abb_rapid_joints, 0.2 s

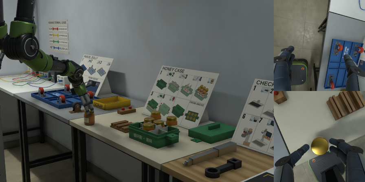R joints -23 -22 96 25 -35 114, 378 -103 79, 31 -14 -94, -40 -92 1, 53, tips 0 -36 146, 12 34 147, -12 34 147. L joints 75 10 92 46 -80 102, 301 691 248, 17 17 -97, 99 -2 17, 126, tips 0 75 145, 12 -74 147, -12 -74 147. Torso joints 788. Base. Camera -557 -1558 507, 64 74 -19, 76 -65 0
T_ROB_R: MoveAbsJ [-23.0,-21.7,96.1,25.2,-35.2,113.7], vmax, fine, tool0;
T_ROB_R: g_MoveTo 53.0;
T_ROB_R: Set_thumb [0.0,-35.8,145.6];
T_ROB_R: Set_index [11.5,34.3,146.6];
T_ROB_R: Set_middle [-11.5,34.3,146.7];
T_ROB_L: MoveAbsJ [75.4,10.3,91.9,46.0,-80.4,101.7], vmax, fine, tool0;
T_ROB_L: g_MoveTo 126.1;
T_ROB_L: Set_thumb [0.0,75.2,145.4];
T_ROB_L: Set_index [11.5,-74.1,146.5];
T_ROB_L: Set_middle [-11.5,-74.1,146.5];
Set_torso [788.2];
Set_base [0.0,0.0,0.0];

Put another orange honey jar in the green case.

T_ROB_R: MoveAbsJ [-22.9,-21.6,95.8,25.5,-35.0,113.3], vmax, fine, tool0;
T_ROB_R: g_MoveTo 53.5;
T_ROB_R: Set_thumb [0.0,-35.4,145.2];
T_ROB_R: Set_index [11.5,35.0,146.6];
T_ROB_R: Set_middle [-11.5,35.1,146.8];
